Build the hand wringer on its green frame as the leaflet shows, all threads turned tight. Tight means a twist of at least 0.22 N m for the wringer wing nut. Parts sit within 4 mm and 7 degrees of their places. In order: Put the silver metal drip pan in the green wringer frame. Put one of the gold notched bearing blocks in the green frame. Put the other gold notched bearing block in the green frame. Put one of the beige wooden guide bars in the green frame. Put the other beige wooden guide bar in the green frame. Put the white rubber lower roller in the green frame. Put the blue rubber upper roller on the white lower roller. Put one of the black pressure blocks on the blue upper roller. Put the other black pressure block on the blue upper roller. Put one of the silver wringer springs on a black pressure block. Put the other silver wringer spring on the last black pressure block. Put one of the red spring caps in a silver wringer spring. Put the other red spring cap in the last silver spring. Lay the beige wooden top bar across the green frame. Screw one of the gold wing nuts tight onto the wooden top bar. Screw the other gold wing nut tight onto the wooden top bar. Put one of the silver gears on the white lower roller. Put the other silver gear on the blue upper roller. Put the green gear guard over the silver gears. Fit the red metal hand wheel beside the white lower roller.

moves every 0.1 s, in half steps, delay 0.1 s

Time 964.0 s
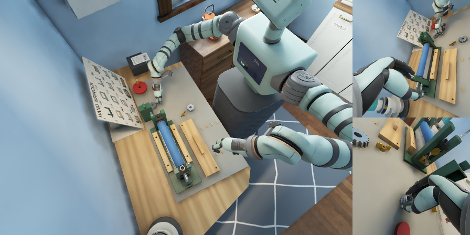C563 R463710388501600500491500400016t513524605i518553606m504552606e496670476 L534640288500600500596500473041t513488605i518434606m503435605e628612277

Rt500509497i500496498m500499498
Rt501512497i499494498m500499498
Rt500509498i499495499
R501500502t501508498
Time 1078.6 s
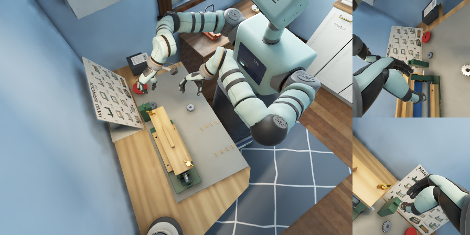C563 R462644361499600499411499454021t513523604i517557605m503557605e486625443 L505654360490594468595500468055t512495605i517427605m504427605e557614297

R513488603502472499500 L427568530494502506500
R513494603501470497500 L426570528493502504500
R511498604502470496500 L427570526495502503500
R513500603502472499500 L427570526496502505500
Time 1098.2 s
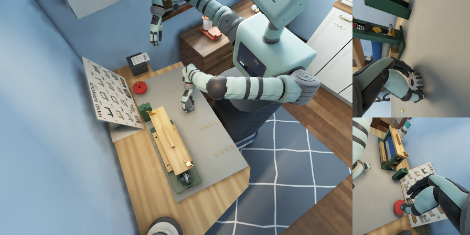C563 R468640429500600500458500409023t513522604i517558605m503557605e511627508 L507713375538587469562501578047t513490604i517430605m503431605e534636350

Lt500496500i500505500
Lt500496500i500505500m500504500
Lt500496500i500505500m500499500
Lt500496500
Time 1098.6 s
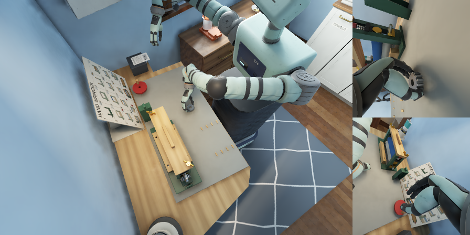C563 R468640429500600500458500409023t513522604i517558605m503557605e511627508 L507713375538587469562501578038t513485604i517434605m503435605e534636350

Lt500501500i501505500
Lt500495499i500504500m500503500
Lt501487497i500509498m501506499
L503502498t502481496i500513498m501508499
L503496498
L502486499t501488498i500509499m500505499
L502472499
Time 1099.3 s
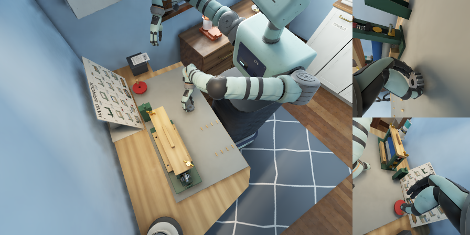C563 R468640429500600500458500409023t513522604i517558605m503557605e511627508 L508712375538587469562501578035t513483604i518436605m504436605e534636350

L502462499
L502458499t500486497
L502462499t501484497i499510498m500505499
L502478499t501482496i499512498m500506499
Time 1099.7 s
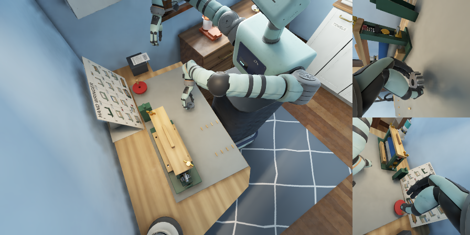C563 R468640429500600500458500409023t513522604i517558605m503557605e511627508 L507705375537588470562501578035t513483604i518436605m503436605e534629349

hold
L502500499m500507498
hold
L503500494503500501500
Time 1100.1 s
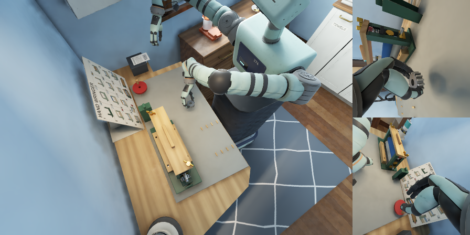C563 R468640429500600500458500409023t513522604i517558605m503557605e511627508 L507702375538587470562500578035t513483604i517436605m503436605e535626349

L513492467511502507500e502484439
L524484438521504513500e511462395
L530480419528504516500e526452372
L531478413531504517500e542460361
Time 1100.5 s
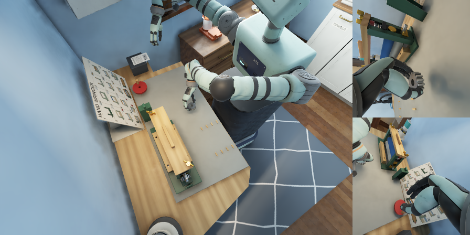C563 R468640429500600500458500409023t513522604i517558605m503557605e511627508 L510700368532592477564497577034t513483604i517436605m503436605e536623337

Re493506495 L531478413532504519500e557484354
L531480413529504518500
L528484412531504517500
L526484412531504517500
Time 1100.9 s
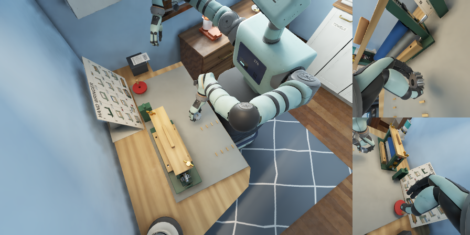C563 R468640428500600500458500409023t513522604i517558605m503557605e510628508 L516695350517598499568489573034t513483604i517436605m503436605e549620305

L525486410529504518500e631536379
L523488406529504518500e647536398
L519492404532504519500e656518422
L515494406532504519500
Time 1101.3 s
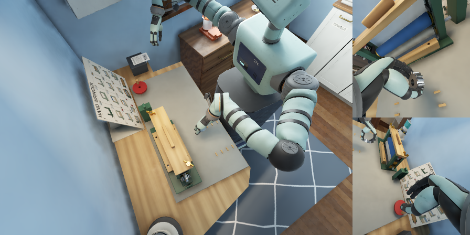C563 R468640428500600500458500409023t513522604i517558605m503557605e511628508 L520691331504598522572482567034t513483604i517436605m503436605e577627278

L513496405532504519500
L510498404532504519500
L506500402532504519500
L502502402532504519500
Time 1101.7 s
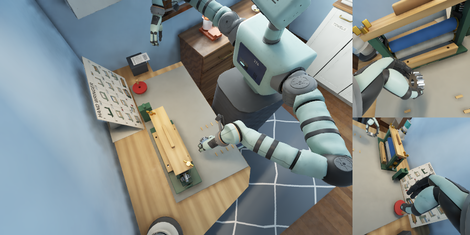C563 R469640428500600500458500409023t513522604i517558605m503557605e510628508 L523690311492589544578478559034t513483604i517436605m503436605e608628270

L496504401532502519500
L492504397532502519500
L483504394529502518500
L474504395527504519500
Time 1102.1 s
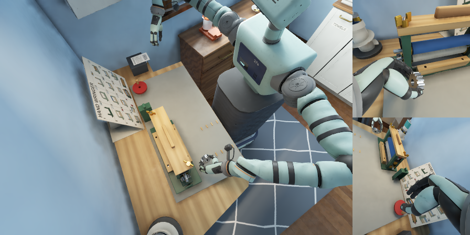C563 R468640428500600500458500409023t513522604i517558605m503557605e510628508 L522690289482574565582475551034t513483604i517436605m503436605e619628271

L466502400527504519500e467576494
L456502407524504518500e449596499
L447504424521502516500e426594508
L441506449516502512500e410578517
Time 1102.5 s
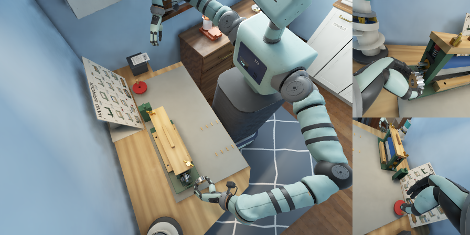C563 R468640428500600500458500409023t513522604i517558605m503557605e511627508 L514690266475556579587478543034t513483604i517436605m503436605e612645270

L448502498510500506500e440548516
L462502538e478526510
L481498536e495510503
hold
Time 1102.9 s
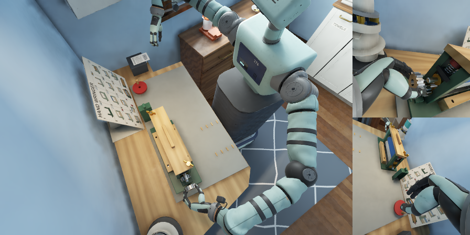C563 R468640428500600500458500409023t513522604i517558605m503557605e511627508 L503691263473548584589478541034t513483604i517436605m503436605e600658273

hold
hold
hold
hold
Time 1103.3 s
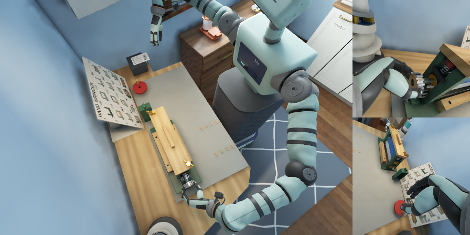C563 R469640428500600500458500409023t513522604i517558605m503557605e511628508 L503690265473548583589479541034t513483604i517436605m503436605e600659273

L500498504
hold
L502500503
hold
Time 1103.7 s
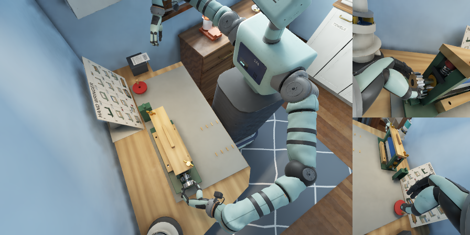C563 R468640428500600500458500409023t513522604i517558605m503557605e511628508 L503690265473548583589479541034t513483604i517436605m503436605e600659273

hold
L501500506506500503500
L499498510508498507500
L499498510503498510500e505520504
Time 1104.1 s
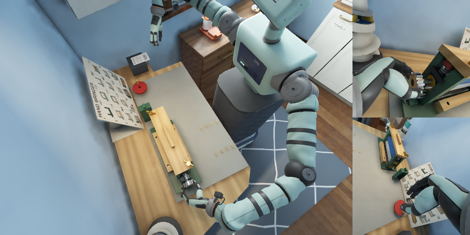C563 R468640428500600500458500409023t513522604i517558605m503557605e511628508 L502690266472545585589479541034t513483604i517436605m503436605e600659273

L502500508497500515500e509530508
L502502508492500518500t500482496e511530507
L502500508492500518500e509530508
L501500506493500520500e509532511
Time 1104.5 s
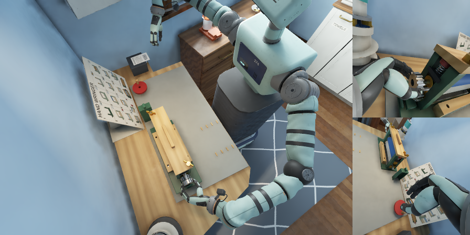C563 R468640428500600500458500409023t513522604i517558605m503557605e511628508 L502690267466545583590490542034t512483604i517436605m503436605e602665274

L501500506493500520500
L501500506492500518500t503482496
L501500506492500518500
L503502505495500512500
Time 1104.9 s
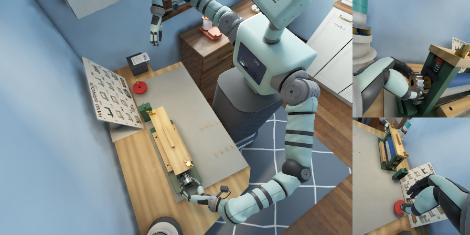C563 R468640428500600500458500409023t513522604i517558605m503557605e510628508 L502690268460544580591506542035t511483604i517436605m503436605e605672277

hold
hold
hold
L498500508502500499500
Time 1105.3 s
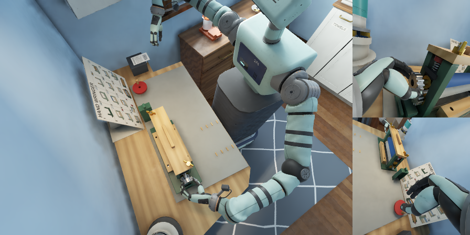C563 R468640428500600500458500409023t513522604i517558605m503557605e510628508 L502690269458544580590510542035t512483604i517436605m503436605e606674277

L493500516
L492498518501500497500
L494500517501500497500
L497500511
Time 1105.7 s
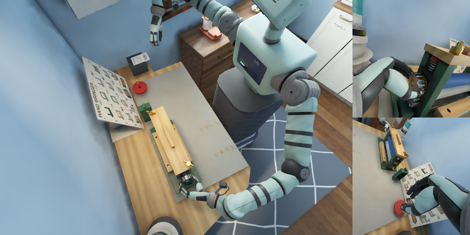C563 R468640428500600500458500409023t513522604i517558605m503557605e510628508 L500690272459544580591508542035t511483604i517437605m503436605e605674277

hold
hold
L503500501t504481496m501506499
hold
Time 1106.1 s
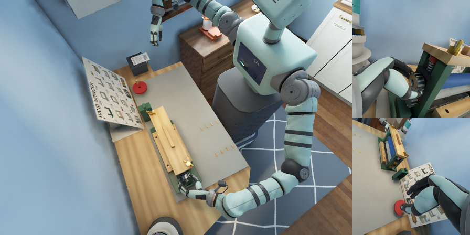C563 R468640428500600500458500409023t513522604i517558605m503557605e510628508 L500690272459544580590508542035t511483604i517437605m503436605e605674277

hold
hold
hold
Lt502483496i500511498
